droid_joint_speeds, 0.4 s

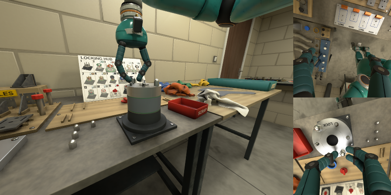R joints 101 77 -63 114 103 -96 -9, 443 -231 1002, 0 0 -100, 33 94 0, 18, tips 0 -18 145, 12 17 147, -12 17 147. L joints 27 135 19 85 -44 113 -72, 339 403 1264, 1 0 -100, 0 -100 0, 126, tips 0 75 145, 12 -74 147, -12 -74 147. Torso joints 434. Base. Head -40 15. Camera 175 -60 1019, 74 -62 -26, -64 -77 0

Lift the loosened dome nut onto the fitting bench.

[0.11, 0.02, -0.13, 0.02, 0.03, 0.05, 2.19, 0.86, 0.000, 0.000, 0.000, 0.000, 0.000, 0.000, 0.000, 0.000, 0.000, 0.00, 0.00, 0.00, 0.00, 0.00, 0.00, 0.00, 0.00, 0.000, 0.000, 0.000, 0.000, 0.000, 0.000, 0.000, 0.000, 0.000, -0.001, 0.000, 0.000, 0.000, 0.00, 0.00]
